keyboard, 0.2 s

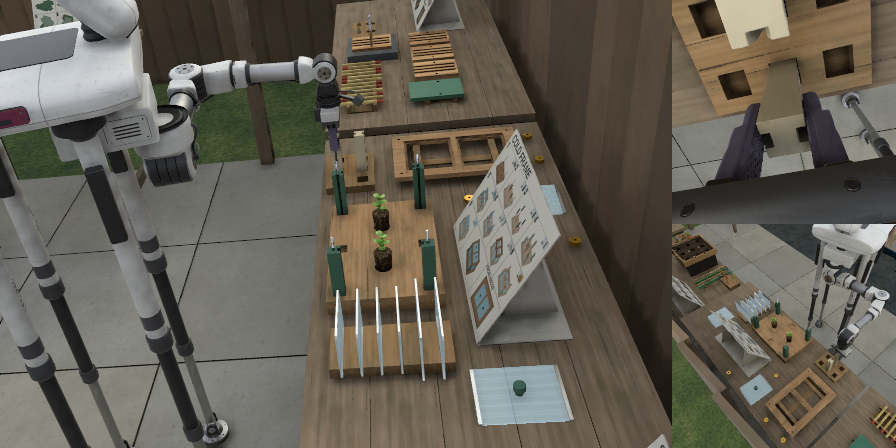R -112 946 1785, 0 100 0, -2 0 -100, 30. Base. Camera 1058, -6 56 82, 99 11 0

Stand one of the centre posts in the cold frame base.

> x30
